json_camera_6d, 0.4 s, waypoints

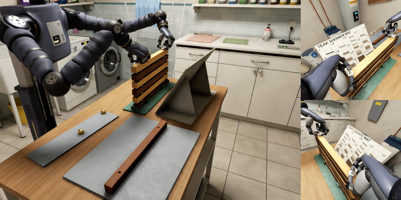R -51 -180 1032, -1 64 77, 100 -4 5, 7, tips 17 31 106, 18 61 108, 6 45 62, -10 43 56, -22 42 51. L 72 -292 1250, -27 95 18, -70 -32 64, 8, tips 17 -30 106, 18 -61 108, 6 -45 65, -10 -42 57, -22 -42 52. Base. Camera 550, -1 -89 -46
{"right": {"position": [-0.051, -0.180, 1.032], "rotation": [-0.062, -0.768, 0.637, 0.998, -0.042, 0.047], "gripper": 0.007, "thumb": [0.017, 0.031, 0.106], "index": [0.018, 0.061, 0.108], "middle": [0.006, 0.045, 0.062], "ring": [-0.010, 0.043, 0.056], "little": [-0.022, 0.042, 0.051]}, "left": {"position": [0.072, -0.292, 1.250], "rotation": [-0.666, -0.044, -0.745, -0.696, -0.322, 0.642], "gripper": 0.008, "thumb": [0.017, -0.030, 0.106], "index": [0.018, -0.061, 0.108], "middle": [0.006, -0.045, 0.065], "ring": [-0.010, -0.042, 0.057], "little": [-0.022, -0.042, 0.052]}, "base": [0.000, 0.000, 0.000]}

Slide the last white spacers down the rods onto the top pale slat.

{"right": {"position": [-0.051, -0.178, 1.033], "rotation": [-0.062, -0.768, 0.638, 0.998, -0.042, 0.047], "gripper": 0.000, "thumb": [0.018, 0.038, 0.103], "index": [0.019, 0.052, 0.104], "middle": [0.006, 0.044, 0.063], "ring": [-0.011, 0.043, 0.055], "little": [-0.022, 0.042, 0.051]}, "left": {"position": [0.072, -0.290, 1.250], "rotation": [-0.666, -0.044, -0.744, -0.696, -0.322, 0.642], "gripper": 0.005, "thumb": [0.017, -0.031, 0.105], "index": [0.019, -0.058, 0.106], "middle": [0.006, -0.045, 0.065], "ring": [-0.010, -0.042, 0.057], "little": [-0.021, -0.042, 0.051]}, "base": [0.000, 0.000, 0.000]}
